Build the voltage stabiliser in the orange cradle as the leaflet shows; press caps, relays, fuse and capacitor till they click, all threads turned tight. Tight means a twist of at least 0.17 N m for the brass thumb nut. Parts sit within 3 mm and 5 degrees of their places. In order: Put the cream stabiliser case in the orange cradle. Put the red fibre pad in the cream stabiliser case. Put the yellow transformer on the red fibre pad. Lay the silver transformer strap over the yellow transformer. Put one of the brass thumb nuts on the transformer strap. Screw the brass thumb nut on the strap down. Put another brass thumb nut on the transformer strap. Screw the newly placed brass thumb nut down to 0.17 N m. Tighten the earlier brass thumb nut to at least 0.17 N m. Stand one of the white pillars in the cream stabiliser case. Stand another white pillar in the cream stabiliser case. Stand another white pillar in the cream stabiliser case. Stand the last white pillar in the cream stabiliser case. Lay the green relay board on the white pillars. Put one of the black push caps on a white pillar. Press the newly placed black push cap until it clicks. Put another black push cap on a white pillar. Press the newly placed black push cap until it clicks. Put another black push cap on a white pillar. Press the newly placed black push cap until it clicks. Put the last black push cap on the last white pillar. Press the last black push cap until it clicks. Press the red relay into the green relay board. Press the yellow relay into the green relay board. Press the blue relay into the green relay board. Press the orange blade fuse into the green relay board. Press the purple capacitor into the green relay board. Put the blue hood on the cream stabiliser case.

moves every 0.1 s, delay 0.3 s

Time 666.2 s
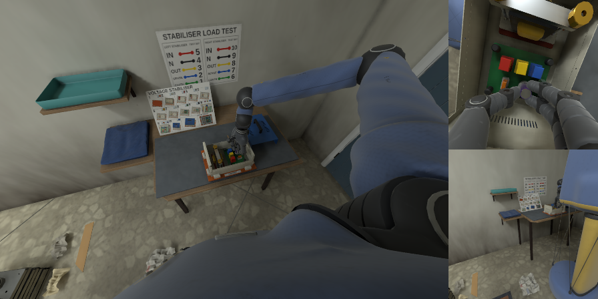C553 R520682387497600507454492588008t500485676i515516677m485515677e620556374 E483553

R500499498t500503499i500496499m500497499
R500496499t500499500i500501500m500501500
R499492499t500498500i500502500m500502500
R499483498t500497500i500503500m500503500
R499474498t500497500i500504500m500504500
R499475498t500495500i500505500m500505500
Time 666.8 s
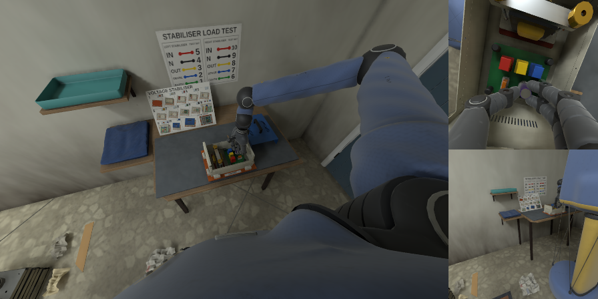C553 R520682386497600507454492588010t500483676i515517678m485515677e621556373 E483553

R500483499t500495500m500505500
R500491500
hold
hold
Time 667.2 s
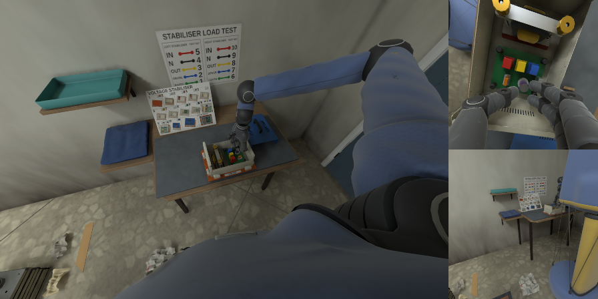C553 R520674386497600508454492588019t500479676i515521678m485520678e622553372 E483553

hold
hold
hold
hold
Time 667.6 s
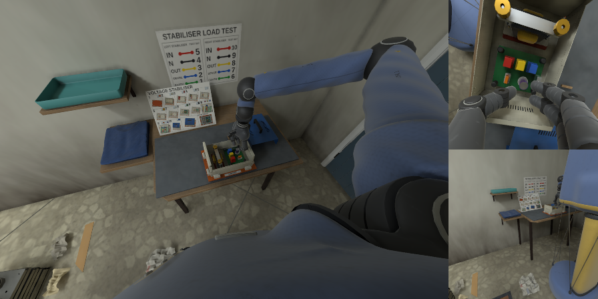C553 R520672386497600507454492588025t500476676i515523678m485523678e622552372 E483553

R500489499t500494500i500505500m500505500e503494498
R500478500500499500500
R503468504500496500500
R507465508500492500500e513479491
R512469515499487500500e512471490
R515477521499482499500e513474490
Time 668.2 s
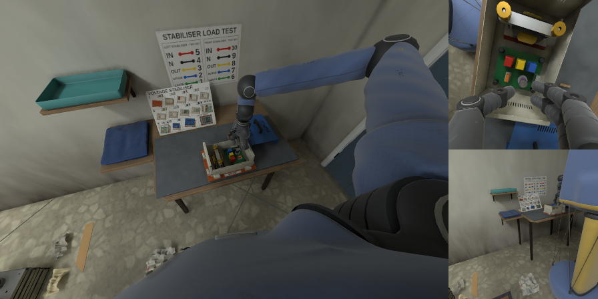C553 R520668386497600507453492588033t500471676i515527678m485526678e623549372 E483553

R521486530499476499500e517484488
R526494536499471499500e519502488
R529497539499468499500
R530498540500467499500
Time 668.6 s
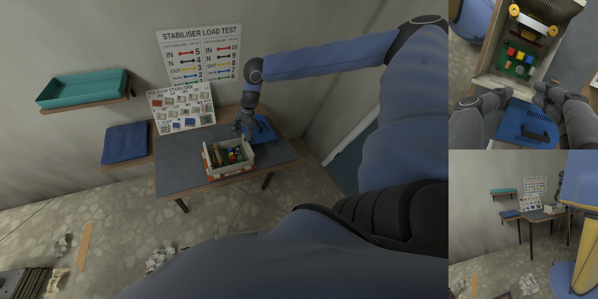C553 R525655393496600506438493578036t500470676i515528678m485528678e628538368 E483553

R531498541500466499500
R531498541501465499500
R530498540501466499500e499496500
R527499536501469499500e496494502
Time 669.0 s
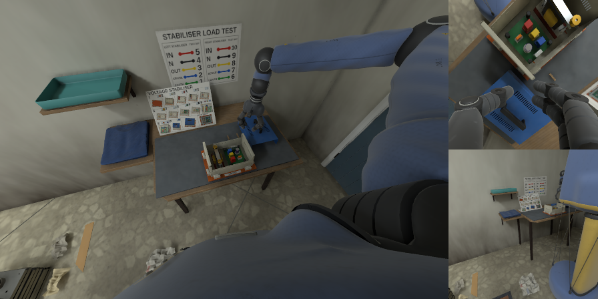C553 R537654409495600502410494543036t500470676i515528678m485528678e634538364 E483553

R522504530501475499500
R517512523501481499500
R511520515501486499500
R506525509501491499500
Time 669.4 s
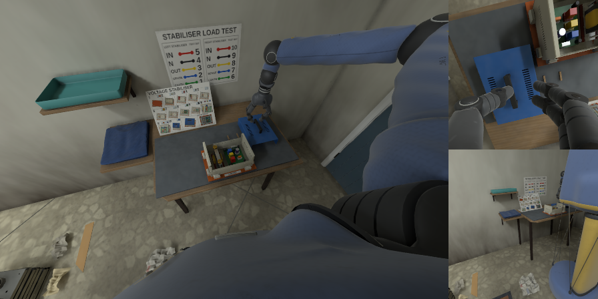C553 R550655426495600499400495496036t500470676i515528678m485528678e634536363 E483553

R503523504501495499500
R501517501
R500508498
hold
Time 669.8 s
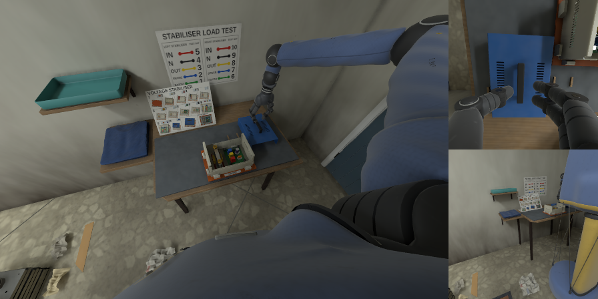C553 R555662434496600498404496474036t500470676i515528678m485528678e631539365 E483553

hold
hold
R499499499
hold
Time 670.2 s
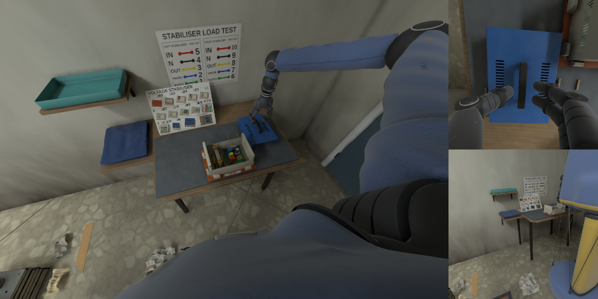C553 R556668434497600498404496472036t500470676i515528678m485528678e631541366 E483553

hold
hold
R500503498501500500500e497501502
R500508498
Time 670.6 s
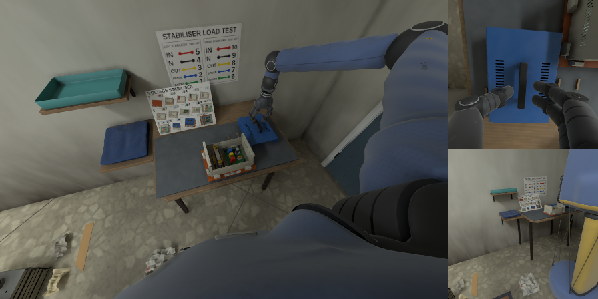C553 R556668434497600498404496472036t500470676i515528678m485528678e631541366 E483553

R500511499
R500512499
R499510499
R499507499
R499503498
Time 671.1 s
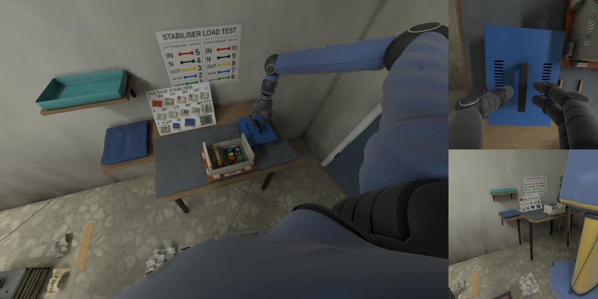C553 R556672434497600499404496472036t500470676i515528678m485528678e630543367 E483553

hold
hold
hold
Rt500504500i500495500m500496500
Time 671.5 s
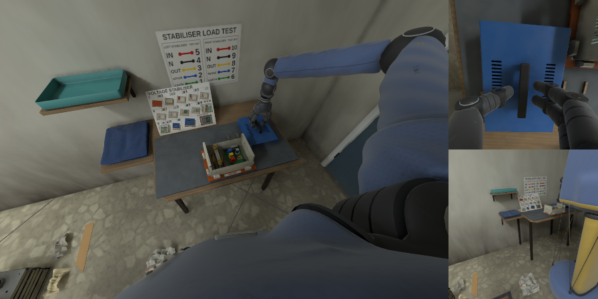C553 R556676434497600499404496472036t500470676i515528678m485528678e630545367 E483553

hold
Rt500504500i500495500
Rt500504500i500495500m500496500
Rt500504500i500495500m500496500
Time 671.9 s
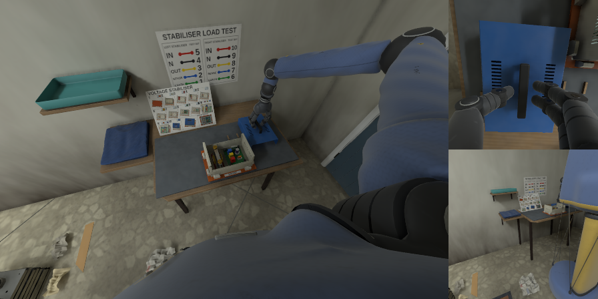C553 R556676434496600499404496472032t500472676i515526678m485526678e630545367 E483553

Rt500504500i500495500m500496500
Rt500504500i500495500m500496500
Rt500504500i500495500m500496500
Rt500504501i500499500m500496501
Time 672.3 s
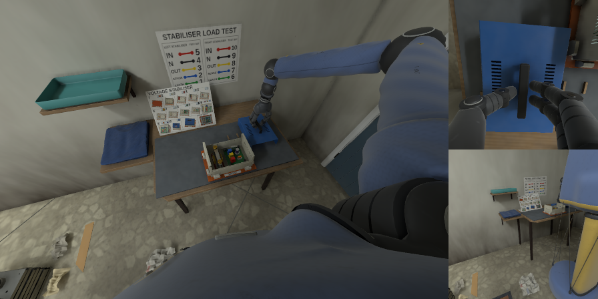C553 R556676434496600499404496472022t500477676i515520678m485522678e630545367 E483553

Rt500499501m500496501
Rt500501500i500498499m500499500
Rt500509496i500491497m500494497
R500499499t500519492i500485494m500488494
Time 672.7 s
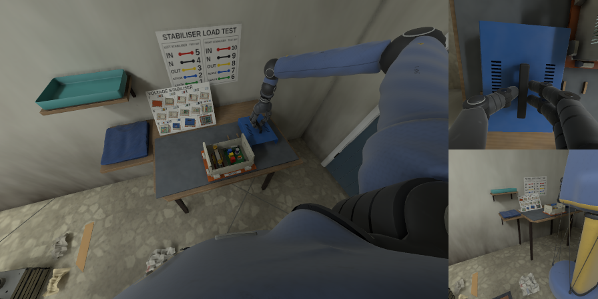C553 R556676434496600499404496472015t500480677i515518679m485518678e630545367 E483553

Rt500524489i500480492m500482492
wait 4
R499487499
R499474499
R499457499e503481496
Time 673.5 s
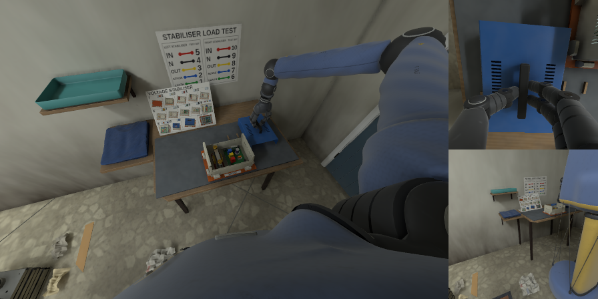C553 R556676434496600499404496472012t500482676i515516678m485517678e630545367 E483553

R499445498
R498438498
R496439496500498499500
R491446491500493499500e499478497
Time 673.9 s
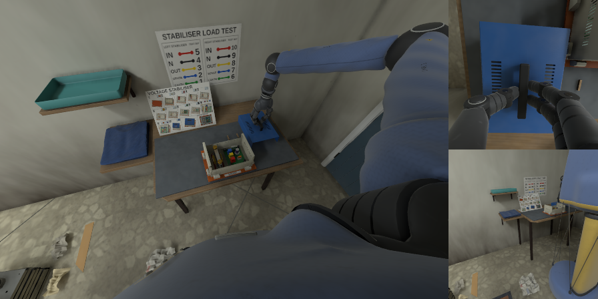C553 R556667433496600499404496472012t500482676i515516678m485517678e632540365 E483553

R485455485499488499500e496478499
R479465478499483500500e492473500
R473477471499478500500e490475501
R467486464500472499500e488482504
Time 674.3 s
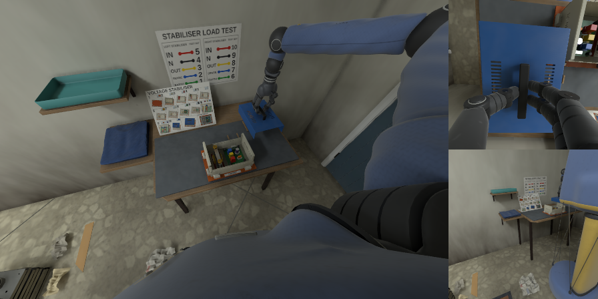C553 R555643432497600500405497468012t500482676i515516678m485516678e634530362 E483553

R463493459500468499500e486490507
R460497457499466500500e484493509
R460498456499466500500e482494510
R461497456499466500500e479493511
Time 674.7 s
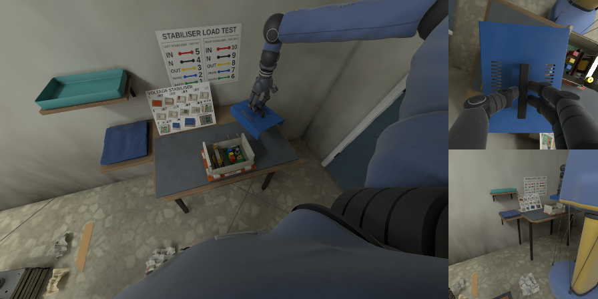C553 R544634421497600499420497440012t500482676i515516678m485516678e631520362 E483553

R460497456499466500500e477492512
R459497456499465501500e475492512
R460497456499466501500e473492512
R465497461499470500500e473494512
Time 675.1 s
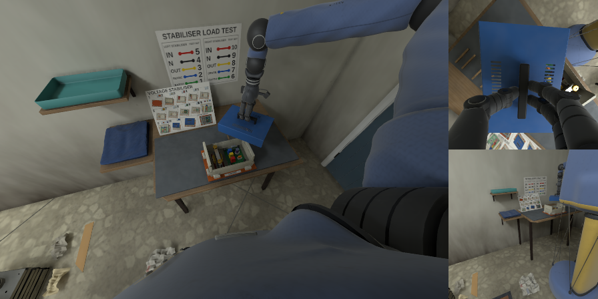C553 R528633403499600498458498409012t500482676i515516678m485516678e623516366 E483553

R469498466499474500500e474495511
R477503475499480500500e481499509
R484508482499487501500e488505507
R491512489499493501500e492510506
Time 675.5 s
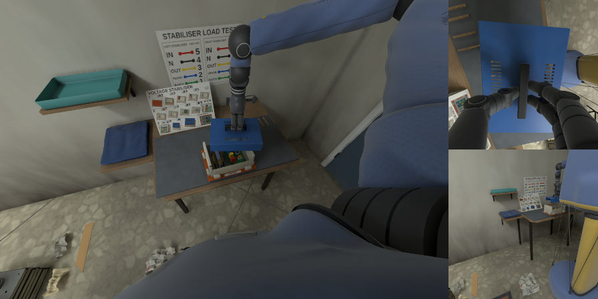C553 R512633386500600498506498400012t500482676i515516678m485517678e611512372 E483553

R496513494500497500500e497510505
R499507498500499500500e500507502
R499500499e503503500
Re503502499
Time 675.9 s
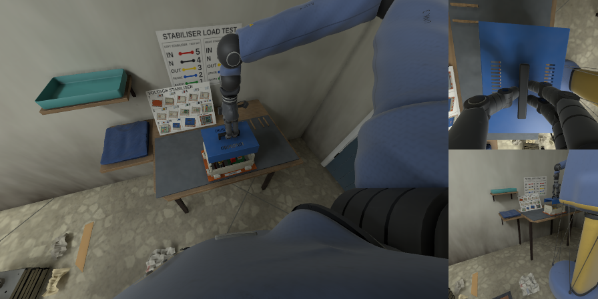C553 R505637378501600497528497404012t500482676i515516678m485516677e603513376 E483553

hold
hold
hold
hold
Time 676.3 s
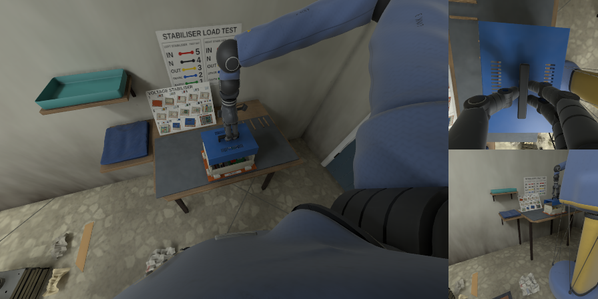C553 R504640378501600497528497404012t500482676i515516678m485516678e602514376 E483553

hold
R499501498
R499505497499501499500
R499511497
R498515499
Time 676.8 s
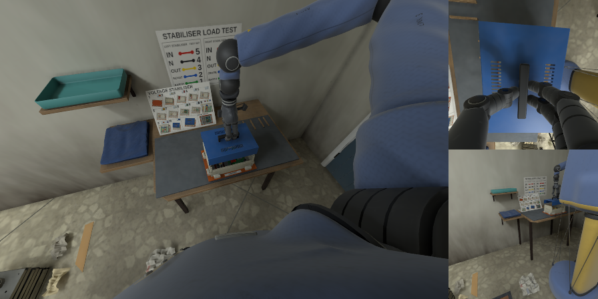C553 R504640378501600497528497404012t500482676i515516678m485516678e602514376 E483553

R499517499
R500516498e497510503
R500515499
R499511499
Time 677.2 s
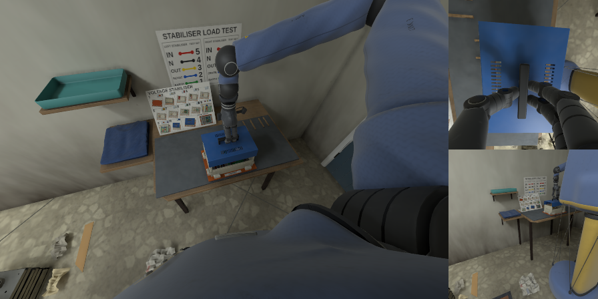C553 R504645378502600496528495404012t500482676i515516678m485516678e601517378 E483553

R499505498500500500500
R499500498
hold
hold
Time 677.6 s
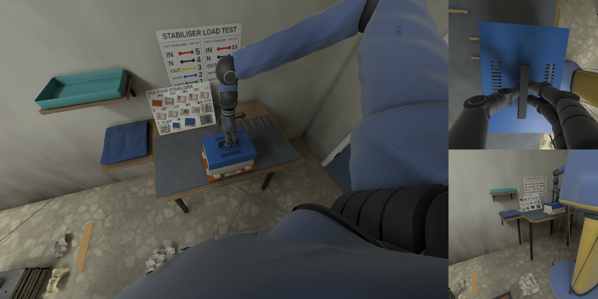C553 R504652378502600496527495404012t500482676i515516678m485516678e599521379 E483553

R499498499
R499501499
R500503499
R500503499
R499502498
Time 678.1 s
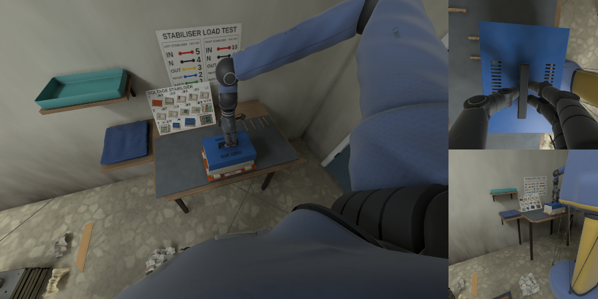C553 R504653378502600495527495404012t500482676i515516678m485516678e599522380 E483553

R499503498
R500503498
R500503499
R499501499
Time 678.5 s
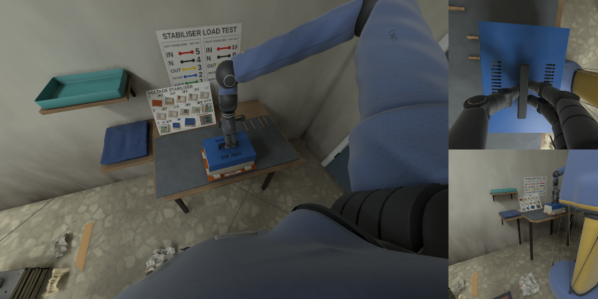C553 R504656378502600495527495404012t500482676i515516678m485516678e599523380 E483553

R499500499
R499497499
hold
hold
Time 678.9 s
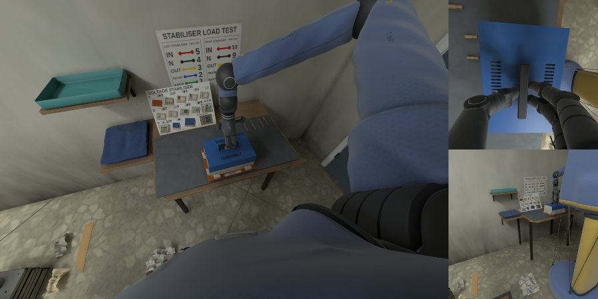C553 R504658378502600495528495404012t500482676i515516678m485517677e598525381 E483553

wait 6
R499498498
R499499498
hold
R500499499
hold
hold
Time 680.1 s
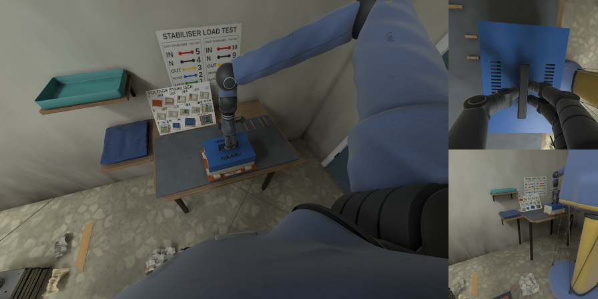C553 R504658378502600496528495404012t500482676i515516678m485517677e598525381 E483553

hold
hold
hold
R499497499
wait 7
R499499498t500516493i500487495m500487495
Rt500505499i500496499m500496499
Rt500499500i500501500m500501500
Rt500498500i500502500m500502500
R500499499t500497500i500503500m500503500
Rt500496500i500505500m500504500
Rt500487500i500514500m500513500
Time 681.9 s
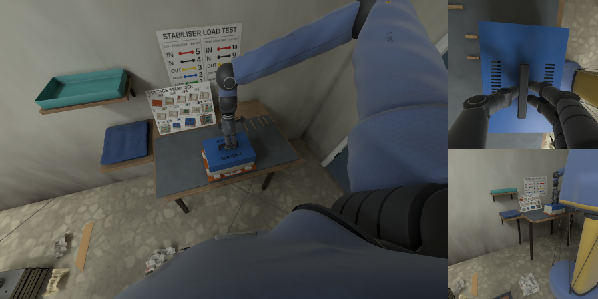C553 R504658378502600496527495404015t500480677i515518678m485518678e598525381 E483553

Rt500485500i500516500m500515500
Rt500489500
hold
Rm500503500
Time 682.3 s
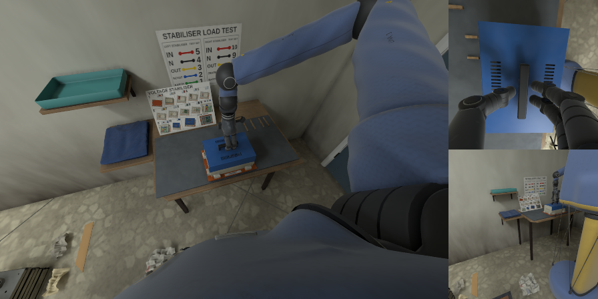C553 R504658378502600495527495404033t500471677i515527678m485526678e599525380 E483553

hold
R499498499
R499497499
R499493498
R499483498
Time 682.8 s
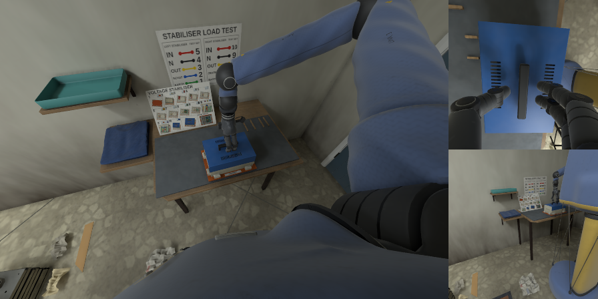C553 R504658378502600495527495404050t500463677i515536678m485535678e599525381 E483553

R500472497
R501466492
R503465487e509480491
R505470482
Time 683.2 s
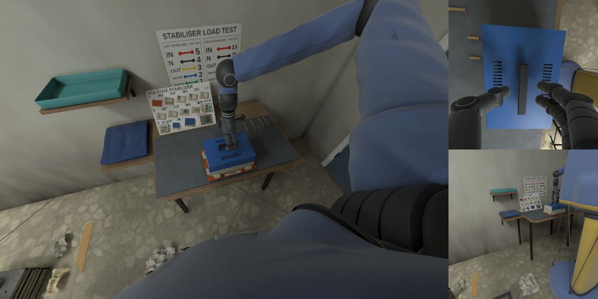C553 R504653378502600496527495404050t500463677i515536678m485536678e599523380 E483553

R505475480
R504482482
R502488488
R501493494
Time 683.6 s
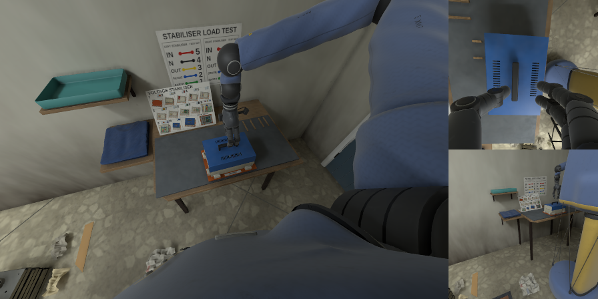C553 R506640372502600496528496404050t500463677i515536678m485536678e603515376 E483553

hold
hold
hold
hold
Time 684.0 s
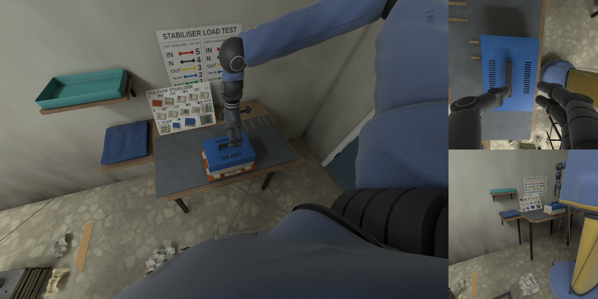C553 R507636368502600496527496404050t500463677i515536678m485536678e605512375 E483553

hold
hold
hold
hold
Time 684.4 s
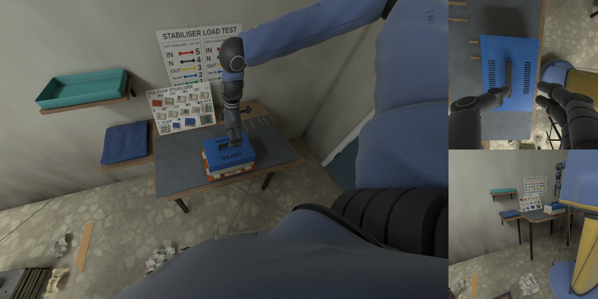C553 R507636368502600496528495404050t500463677i515536678m485536678e605512375 E483553

hold
hold
hold
